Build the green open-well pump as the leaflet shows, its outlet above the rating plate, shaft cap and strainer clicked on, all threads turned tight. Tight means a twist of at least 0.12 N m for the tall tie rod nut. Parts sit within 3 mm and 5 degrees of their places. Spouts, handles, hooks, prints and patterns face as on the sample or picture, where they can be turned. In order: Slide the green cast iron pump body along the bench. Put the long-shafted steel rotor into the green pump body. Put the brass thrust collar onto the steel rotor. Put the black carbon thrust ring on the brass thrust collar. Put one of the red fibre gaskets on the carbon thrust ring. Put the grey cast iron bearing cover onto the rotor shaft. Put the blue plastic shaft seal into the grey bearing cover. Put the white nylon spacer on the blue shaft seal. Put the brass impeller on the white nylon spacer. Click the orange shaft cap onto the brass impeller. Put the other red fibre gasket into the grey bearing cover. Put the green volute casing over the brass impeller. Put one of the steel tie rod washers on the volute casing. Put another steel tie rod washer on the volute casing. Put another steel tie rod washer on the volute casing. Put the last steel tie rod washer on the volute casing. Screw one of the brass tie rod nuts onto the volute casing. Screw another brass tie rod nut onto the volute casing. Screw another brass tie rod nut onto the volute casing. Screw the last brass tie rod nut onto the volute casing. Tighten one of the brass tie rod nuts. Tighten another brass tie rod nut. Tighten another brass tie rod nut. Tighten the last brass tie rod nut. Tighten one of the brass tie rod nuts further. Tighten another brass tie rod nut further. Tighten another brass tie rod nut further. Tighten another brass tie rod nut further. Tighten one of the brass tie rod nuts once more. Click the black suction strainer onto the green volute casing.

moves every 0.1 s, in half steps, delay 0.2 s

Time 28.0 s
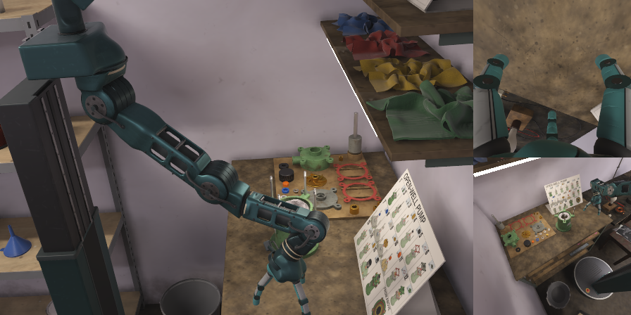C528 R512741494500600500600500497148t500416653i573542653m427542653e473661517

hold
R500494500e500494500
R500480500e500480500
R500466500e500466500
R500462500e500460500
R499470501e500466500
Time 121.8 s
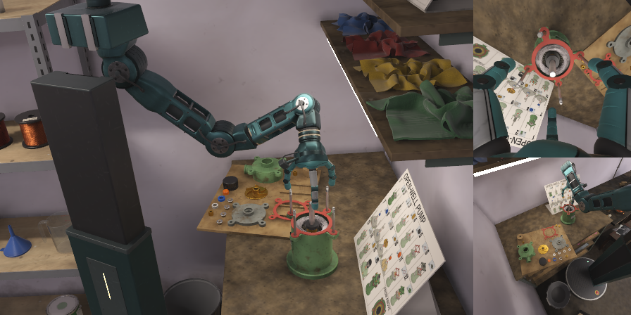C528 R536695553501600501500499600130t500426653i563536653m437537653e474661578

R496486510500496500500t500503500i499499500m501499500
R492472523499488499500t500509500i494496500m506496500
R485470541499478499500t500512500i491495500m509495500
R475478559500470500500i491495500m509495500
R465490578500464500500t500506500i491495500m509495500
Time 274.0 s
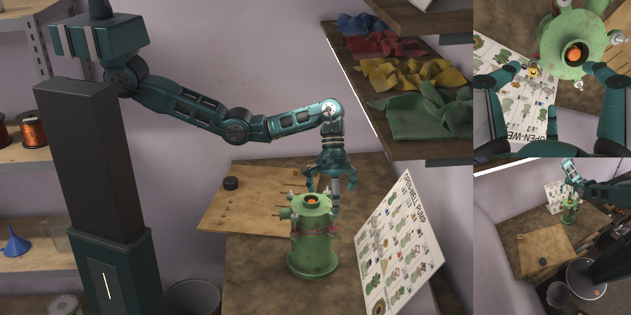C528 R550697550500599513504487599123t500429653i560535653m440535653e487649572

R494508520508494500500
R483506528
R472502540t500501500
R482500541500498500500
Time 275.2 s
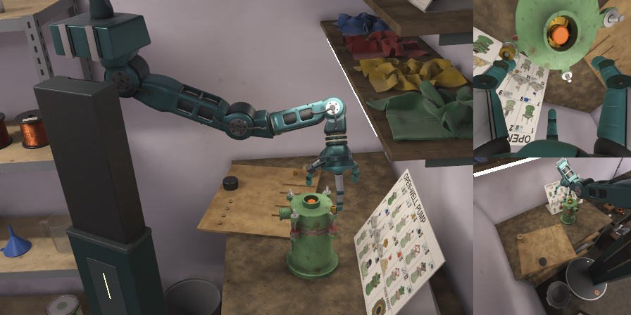C528 R553699557499598518499482598139t500423653i568539653m432539652e488647574

R456498524
R480498537t500501501
R510500532t500503501
R533502515
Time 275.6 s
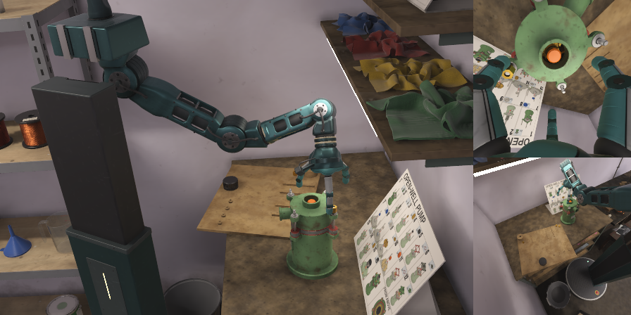C528 R546699558500598518499482598142t500419651i568539653m432539652e483655574

R545502497500500500500
R542500474
R525500460
R496500459t500493499
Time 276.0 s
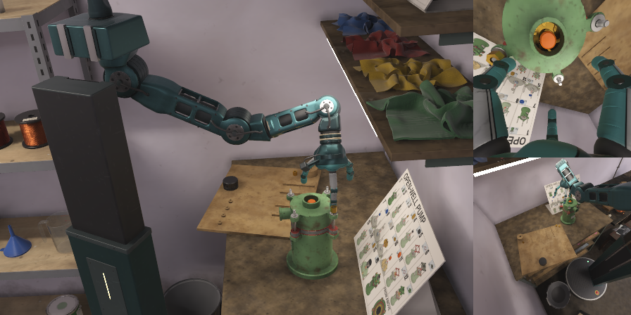C528 R552699562500598518500482598137t500426653i568539653m432539652e486651576

R470500473
R455500497t500496499
R456498521
R479500535t500501500
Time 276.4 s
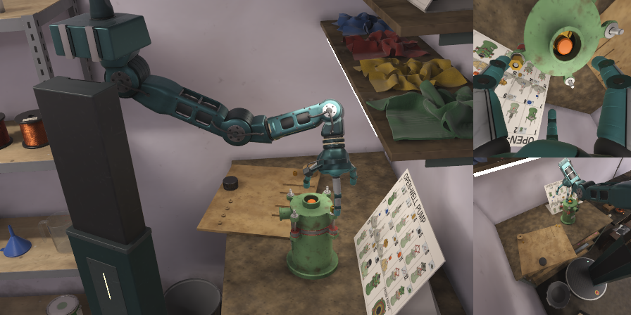C528 R549699555500598518500482598142t500419652i568539653m432539652e485653573

R507502535t500502500
R534502517
R545500497t500502501
R544498476t500499500
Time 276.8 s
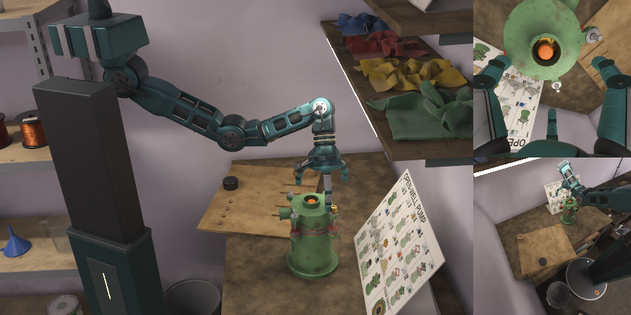C528 R547699562499598517500483598141t500420652i568539653m432539652e483656576

R527500459t500495499
R498500459t500493498
R469500472t500492498
R453500499
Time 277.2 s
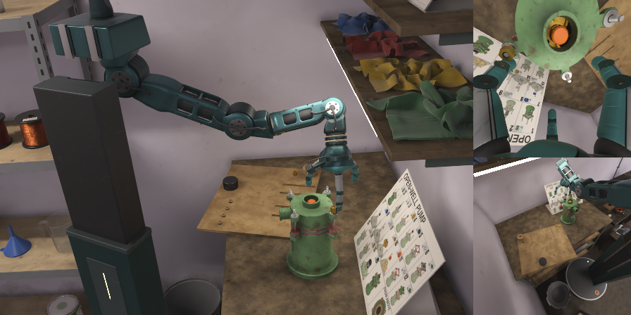C528 R554699558500598518500482598138t500425654i568539653m432539652e489646575

R456498521
R482498535t500501500
R509500534t500503501
R534502517
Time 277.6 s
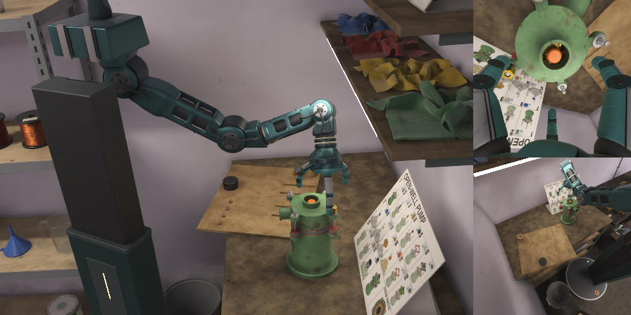C528 R546699558500598518500482598142t500419652i568539653m432539652e483656574

R545500497
R547500476t500500499
R531502460
R500502460t500493498
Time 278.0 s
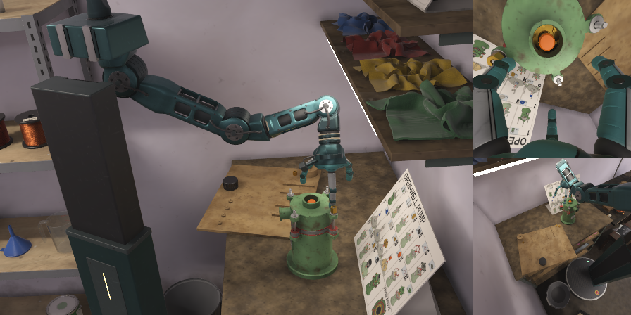C528 R551698562500598518501482598137t500427654i568539653m432539652e486651576

R473500470t500491498
R470498485
R483498497
R497498503t500501501
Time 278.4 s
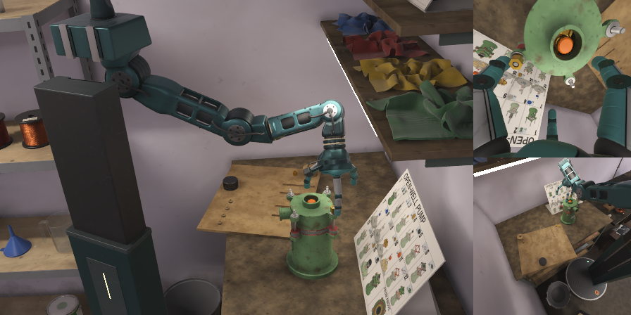C528 R551699555500598518500482598141t500420652i568539653m432539652e487649573

Rt500502501
hold
Rt500502500
hold
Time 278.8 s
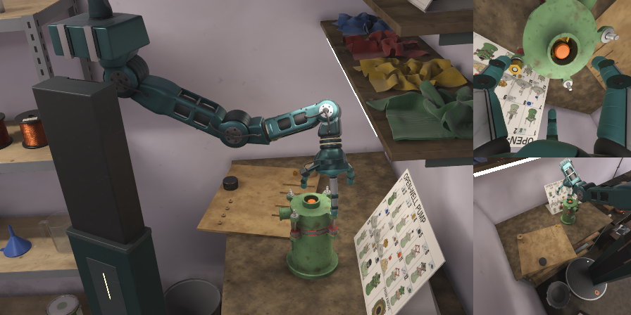C528 R550699555500598518500482598141t500420652i568539653m432539652e486651573

R500498500
Rt500501500
hold
hold
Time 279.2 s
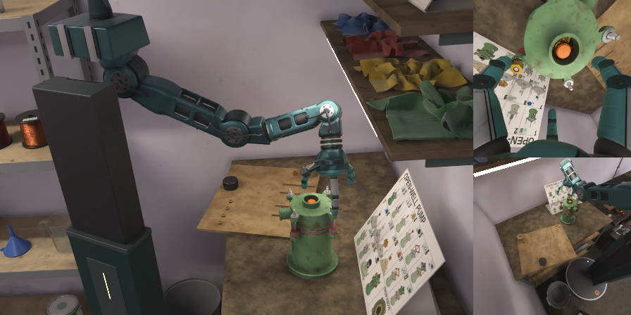C528 R550699555500598518500482598140t500421652i568539653m432539652e486651573

R500500500
R490500507t500502501
R475500520
R473500530
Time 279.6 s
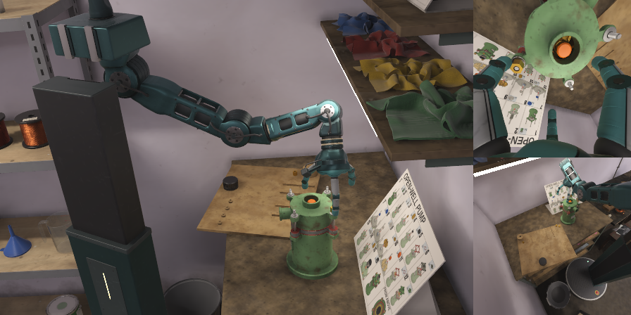C528 R550699555500598518500482598140t500421652i568539653m432539652e486651573

R490500538
R517500531
R541500513t500505501
R549500490t500503501
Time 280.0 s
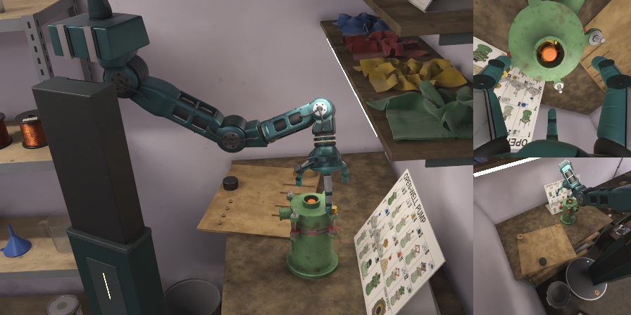C528 R547699561499598517501483598140t500421652i568539653m432539652e484655576

R539500469
R511502460t500495499
R481500465t500494499
R462498487t500497499
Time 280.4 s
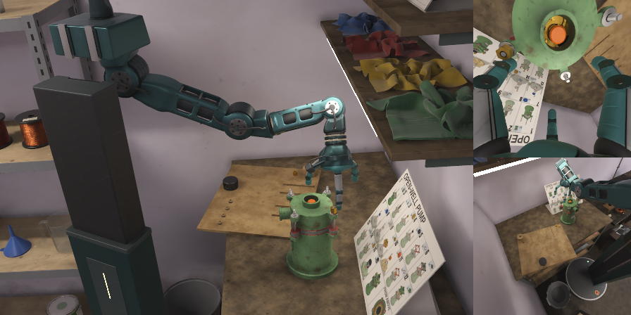C528 R554699559499598517500483598137t500426654i568539653m432539652e489646575

R453498513t500498499
R468500533
R493500538t500501500
R521500527
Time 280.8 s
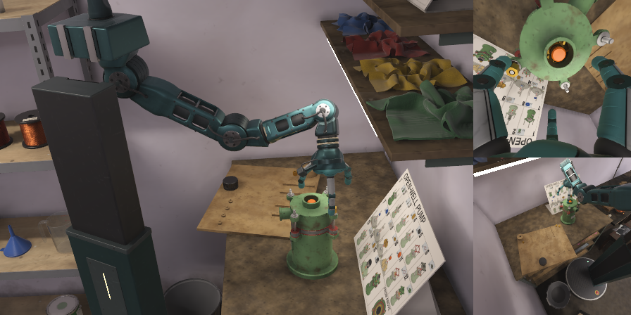C528 R547699557500598518500482598141t500420652i568539653m432539652e484654574

R541500507t500502501
R547500487
R538500467
R513502459t500494498
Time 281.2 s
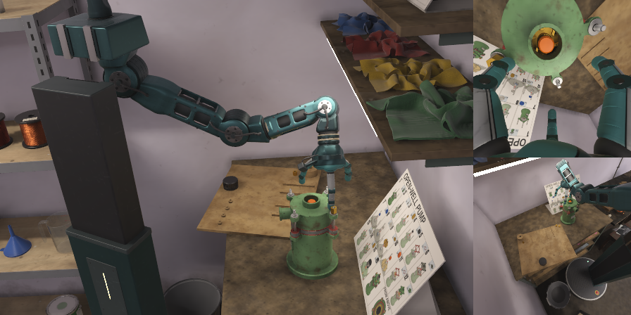C528 R550699562500598518501482598137t500427654i568539653m432539652e486652576

R483500463t500492498
R462500485
R453498510t500497499
R468498530
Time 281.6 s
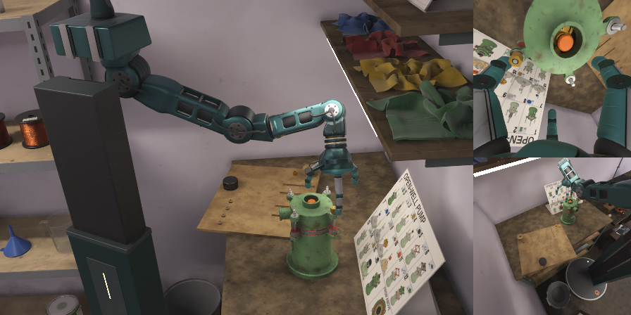C528 R552699555500598518500482598141t500420652i568539653m432539652e488648573

R493500538t500502500
R521502527
R542502508t500503501
R549498487t500502501
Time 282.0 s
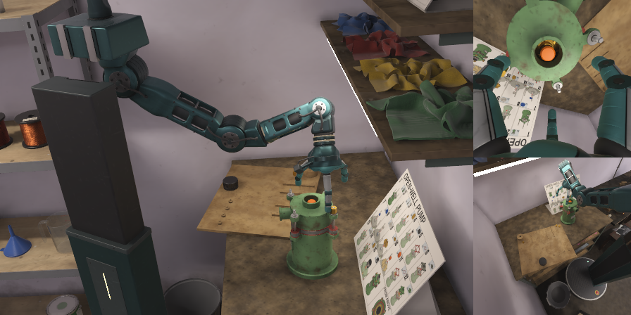C528 R546699561500598517500483598141t500420652i568539653m432539652e483656576

R547500467
R518504459t500494499
R486502463t500492498
R460498483t500493498
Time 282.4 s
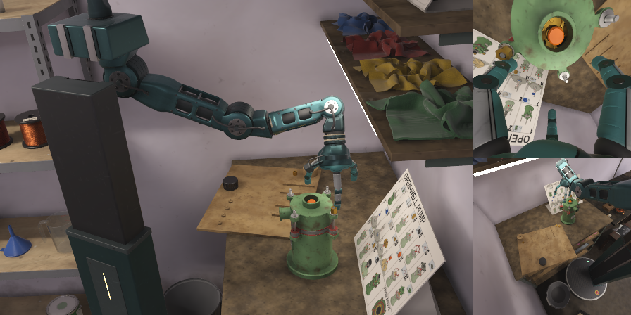C528 R554699559500598518500482598136t500428654i568539653m432539652e489646575

R451496510
R466498531
R494500537t500502501
R524502527
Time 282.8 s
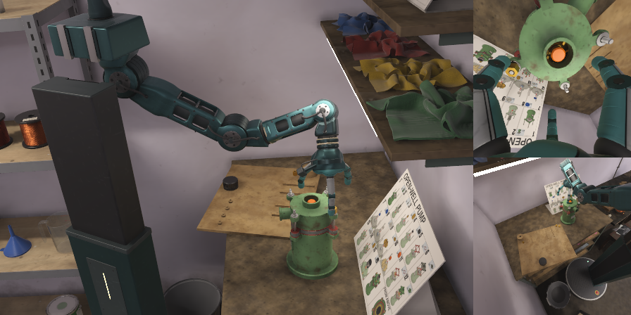C528 R546699558500598518500482598142t500419652i568539653m432539652e483656575

R542502508t500503501
R548498486
R542500466
R515502459t500494498
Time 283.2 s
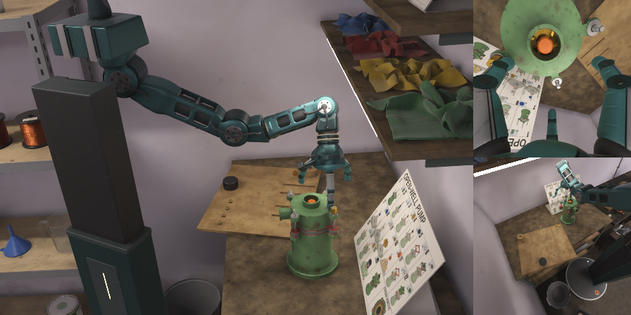C528 R550699562500598517501483598137t500426654i568539653m432539652e486652576

R484502465t500492498
R460500486t500494498
R452496511t500498499
R468498530
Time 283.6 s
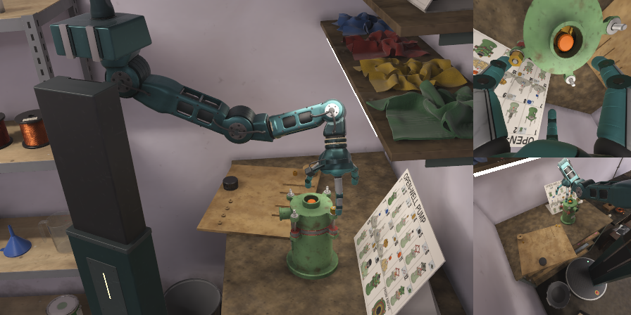C528 R552699555500598518500482598141t500420652i568539653m432539652e488648573

R494500537t500502501
R523500525t500502501
R542500508t500503501
R549498487
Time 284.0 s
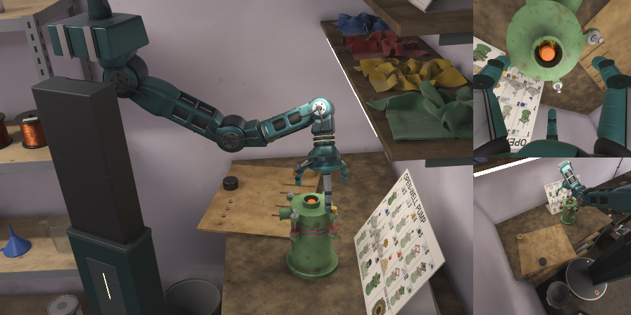C528 R547699561499598517501483598141t500420652i568539653m432539652e484655576

R547500467
R518504459t500494499
R484504462t500491498
R459500485t500494498
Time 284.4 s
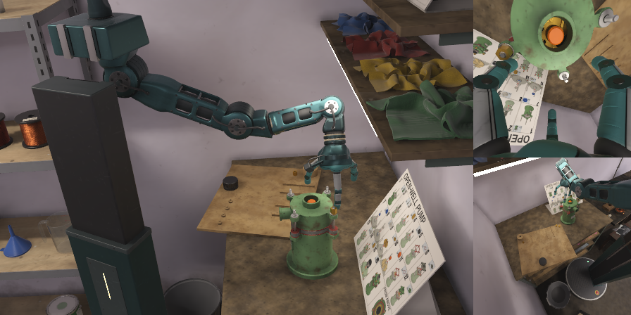C528 R554699559500598517500483598137t500427654i568539653m432539652e489646575

R452496511
R468496533
R494500540t500501501
R523502528t500502501
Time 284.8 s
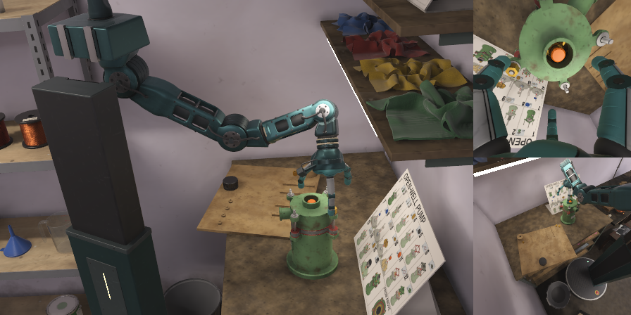C528 R546699557500598518500482598142t500419651i568539653m432539652e484654574

R542502508t500503501
R549498487
R551498469
R541500459
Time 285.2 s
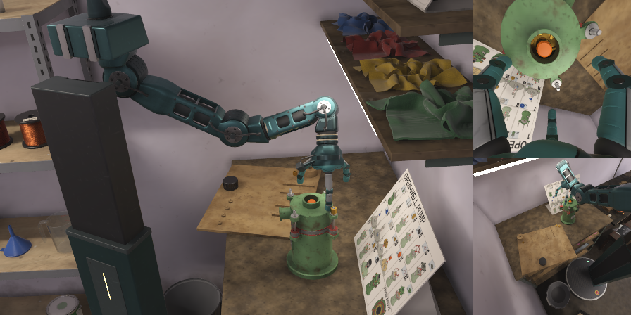C528 R548699562498598517504483598139t500423653i568539653m432539652e485653576

R515506459t500490498
R493508465t500482497
R482506470t500478495
R476502476t500476494
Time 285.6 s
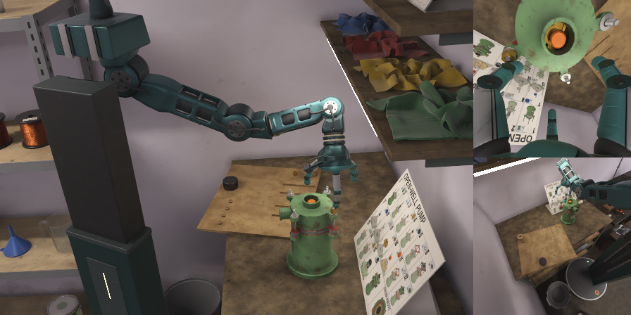C528 R553698558500598517501483598130t500437655i568539653m432539653e488647574

Rt500473493
Rt500471492
R480502483t500470490
R482502496t500468489
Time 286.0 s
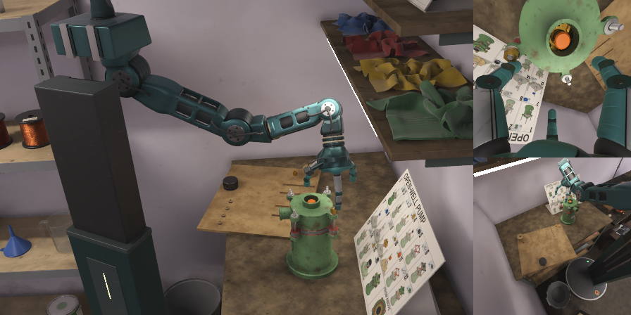C528 R552699558501598518496482598132t500434655i568539653m432539653e486650574

R483498500t500469488
R483492492t500472489
R482480485
R483468480
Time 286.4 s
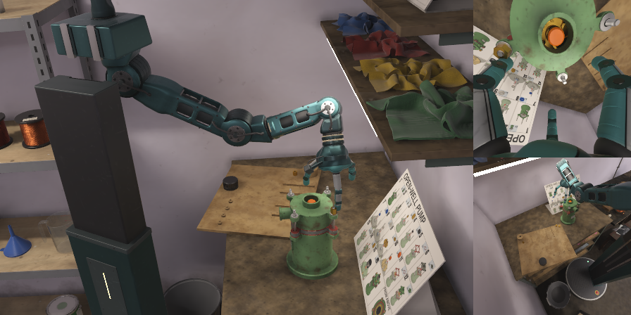C528 R552699561500598519496481598140t500422652i568539653m432539653e486651575

R482468479
R482482482t500484493
Rt500513506
R504502504t500520509
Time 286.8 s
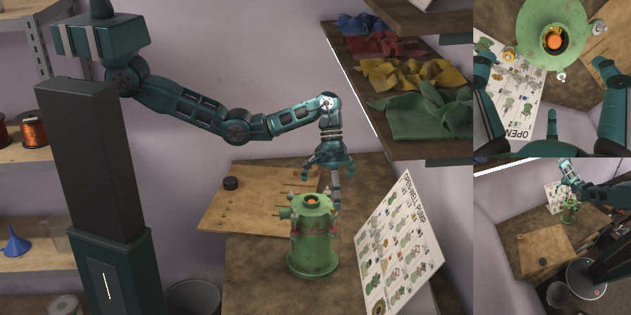C528 R550694558500598518499482598148t500400643i568539653m432539653e486650574

Rt500518507
hold
hold
hold
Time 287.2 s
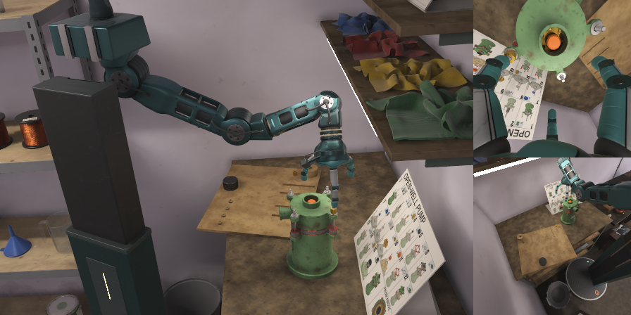C528 R551694559500598518500482598141t500420652i568539653m432539653e487650575

hold
R499500499
hold
hold
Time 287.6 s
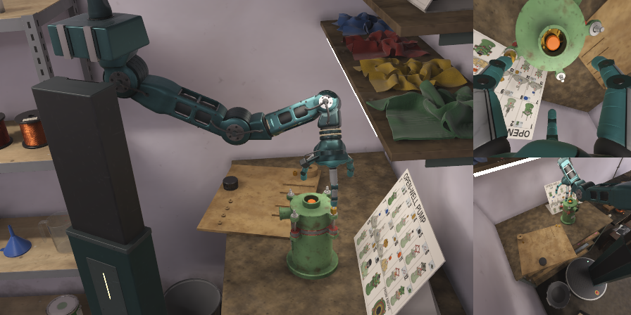C528 R550694559500598518500482598140t500421652i568539653m432539653e487650575

hold
hold
hold
R497498500
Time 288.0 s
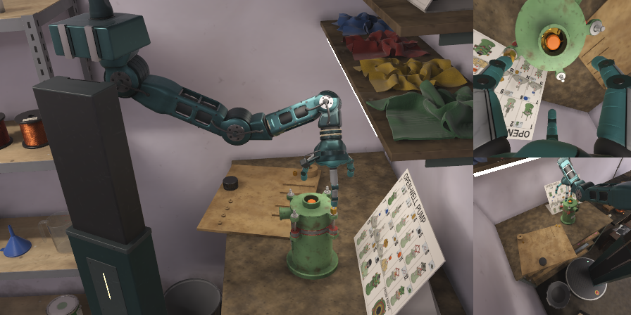C528 R550694559500598518500482598140t500421652i568539653m432539653e487650575

hold
hold
hold
R500498500
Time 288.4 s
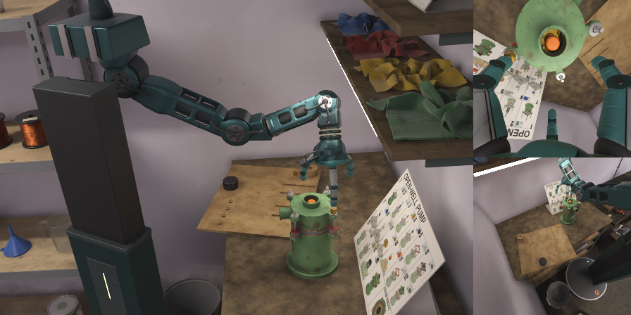C528 R550694559500598518500482598140t500421652i568539653m432539653e486651575

R500494500
R500488500
R500484500
hold
hold
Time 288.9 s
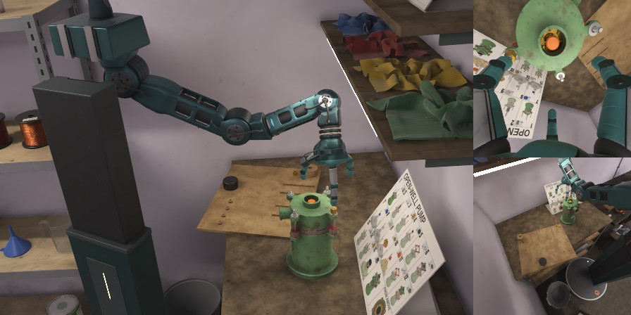C528 R550693559500598518500482598140t500421652i568539653m432539653e487650575

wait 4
R501500501
hold
hold
hold
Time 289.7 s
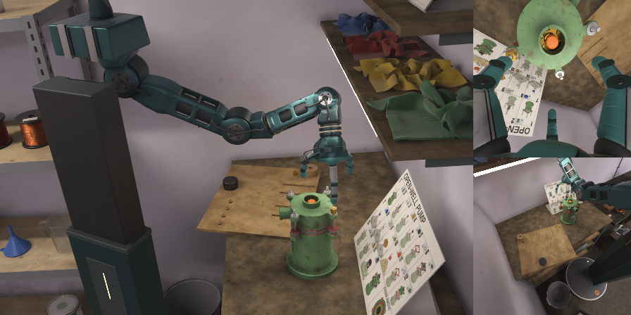C528 R550691559500598518500482598140t500421652i568539653m432539653e487649575

R497488511500496500500t500505500i496498499m505497500
R496476527499488499500t500511500i491495499m510494500
R496474550499478496500t500511500i491495500m510494500
R493480566497472494500t500508500i490494500m510494500
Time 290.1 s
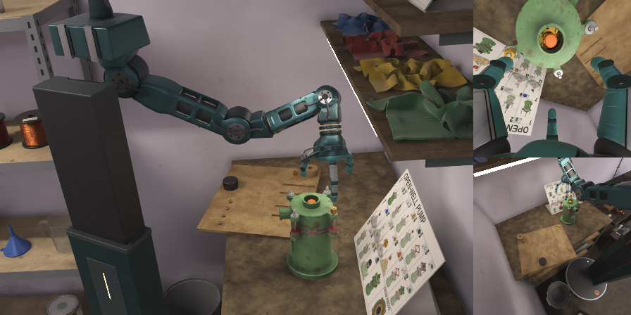C528 R550690560500598518498482598133t500425652i565537653m435537653e487649575

R493484581497466494500t500505500i489494500m510494500
R492486585496464496500t500505500i490494500m510494500
R493488586497462494500t500506500i490494500m510494500
R493492586497462494500t500508500i490494500m510494500
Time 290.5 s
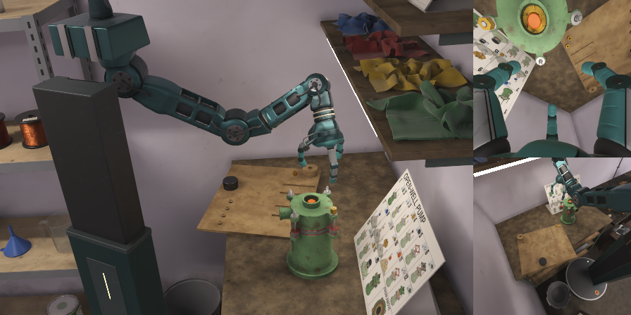C528 R548685577500599515473486595103t500436652i550529652m450529653e484655585

R493494586497462494500t500508500i490494500m510494500
R493496586497464497500t500509500i491495500m505497500
R493494586499462496500t500509500i496498500m504497500
R492496588499462496500t500510500i497498500m504498500
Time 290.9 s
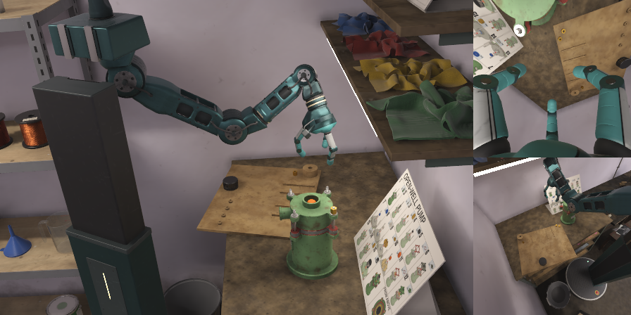C528 R547684592500599513450489586081t500445652i540523652m460523653e482658592

R493498586497462494500t500501500i498499500m502499500
R493496586496462496500t500504499i492495498m508496498
R493496586497462497500t500504500i499499500m501499500
R493498586497464497500
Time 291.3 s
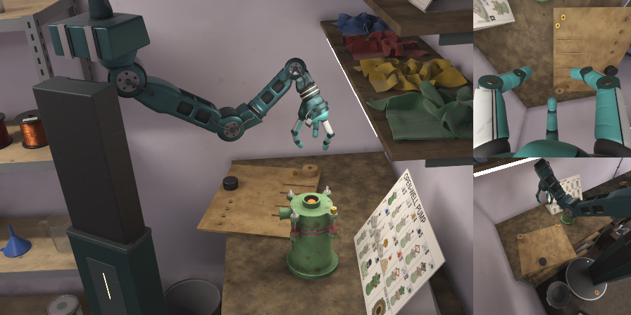C528 R545683611500599510428493569070t500453652i536521652m464521653e479660602

R493498586499462496500t500500501i501501500m499500500
R493498586499462496500t500502500i501501500m499501500
R493500586497462497500
R493500586497462497500
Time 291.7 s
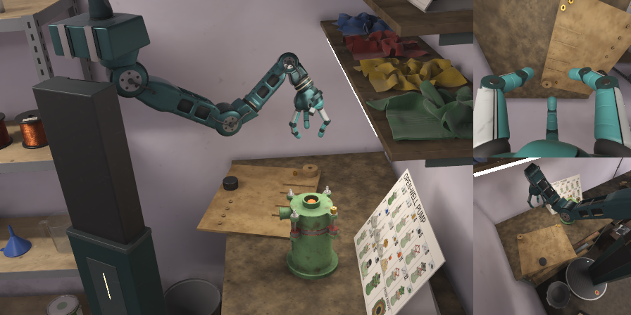C528 R544683629500600508412496547065t500457653i534520652m466520652e476660610

R493500586497462497500
R493500586497464497500
R492502585499464499500
R492502585499462499500
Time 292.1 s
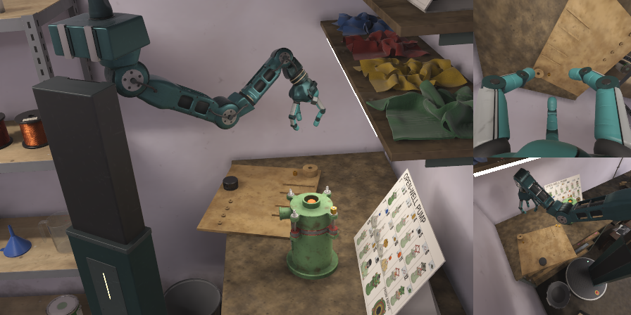C528 R542683647500600505402499521064t500459652i535520652m465520652e474657619

R493502586499462499500
R492504588497462497500
R493506586497462497500
R493508586499462499500
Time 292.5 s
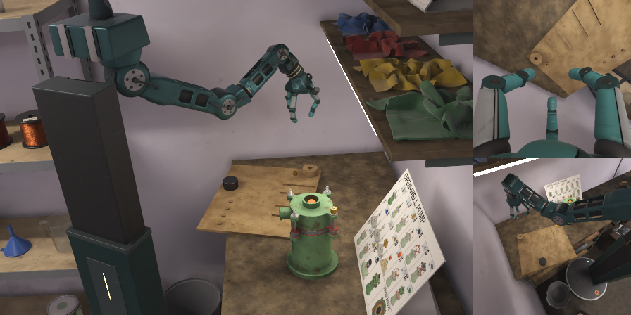C528 R540684667499600502400500491064t500459652i535520652m465520652e473651629

R495512579499466499500
R493516569499470499500
R495520551500476500500
R499520533500484500500
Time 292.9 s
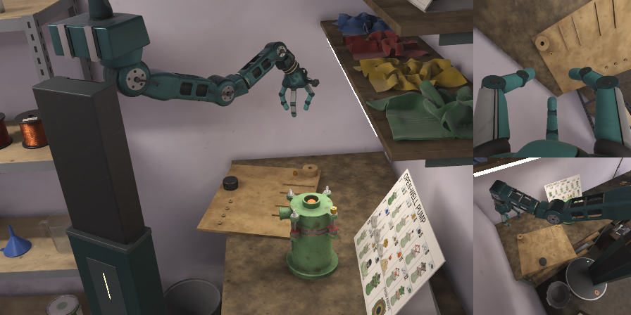C528 R539686682500600500405500468064t500459652i535520652m465520652e473644634

R499512516
hold
R500500500
hold
